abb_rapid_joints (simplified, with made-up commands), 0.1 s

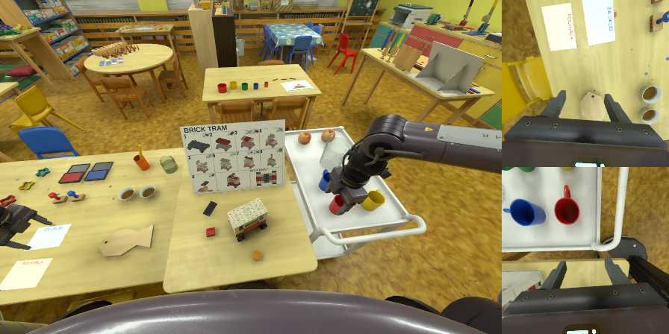R joints 121 61 -133 119 -70 6 43, 405 -287 157, 0 0 -100, -98 -17 0, 73. L joints 84 75 -123 38 -60 25 -36, 337 752 61, 1 7 -100, 99 -13 0, 73. Torso joints 703. Base. Head -1 50. Camera 132 2 669, 64 -1 -77, -1 -100 0
T_ROB_R: MoveAbsJ [121.5,61.4,-132.6,118.9,-70.5,5.9,43.1], v10, fine, tool0;
T_ROB_R: g_MoveTo 72.8;
T_ROB_L: MoveAbsJ [84.1,74.6,-122.6,37.6,-60.2,25.2,-35.9], v10, fine, tool0;
T_ROB_L: g_MoveTo 72.8;
Set_torso [702.7];
Set_base [0.0,0.0,0.0];
Set_head [-0.7,50.1];

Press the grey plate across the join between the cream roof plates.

T_ROB_R: MoveAbsJ [121.5,61.4,-132.7,118.9,-70.4,5.9,43.0], v300, fine, tool0;
T_ROB_L: MoveAbsJ [84.1,74.5,-122.6,37.6,-60.3,25.1,-35.9], v400, fine, tool0;
Set_base [1.9,0.9,-5.3];
